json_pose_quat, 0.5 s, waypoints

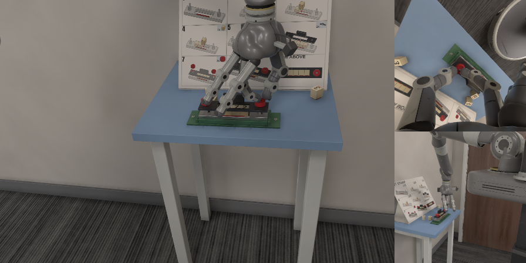R 569 -292 77, 0 0 -100, -78 62 0, 6, tips 0 -19 176, 30 126 155, 0 10 174, -30 126 155. Base. Camera -114 -489 477, 72 40 -57, 42 -90 -11
{"arm": {"position": [0.569, -0.292, 0.077], "rotation": [0.000, 0.436, -0.900, -0.001], "gripper": 0.006, "thumb": [0.000, -0.019, 0.176], "index": [0.030, 0.126, 0.155], "middle": [0.000, 0.010, 0.174], "ring": [-0.030, 0.126, 0.155]}, "base": [0.000, 0.000, 0.000]}

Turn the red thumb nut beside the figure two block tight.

{"arm": {"position": [0.570, -0.291, 0.080], "rotation": [0.001, 0.614, -0.789, -0.001], "gripper": 0.016, "thumb": [0.000, -0.026, 0.176], "middle": [0.000, 0.018, 0.176], "ring": [-0.030, 0.125, 0.156]}}
